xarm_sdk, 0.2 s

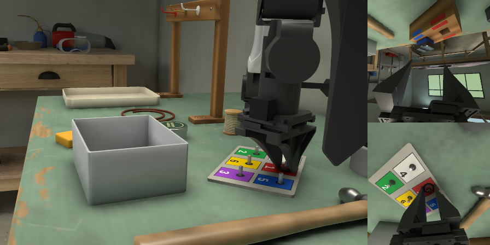R 161 -36 17, -1 0 -100, -42 91 0, 24. L 365 302 162, 74 -16 -66, 37 91 20, 75. Camera 499 416 211, -33 -91 -24, -94 33 4
right.set_servo_cartesian([161.0, -36.0, 17.1, -180.0, -0.6, -155.0])
right.set_gripper_position(276)
left.set_servo_cartesian([364.8, 301.6, 162.2, 163.2, 46.5, 145.5])
left.set_gripper_position(850)

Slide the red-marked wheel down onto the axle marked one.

right.set_servo_cartesian([161.0, -36.3, 17.1, -180.0, -0.6, -155.0])
right.set_gripper_position(452)
left.set_servo_cartesian([364.9, 301.6, 162.2, 163.2, 46.5, 145.5])
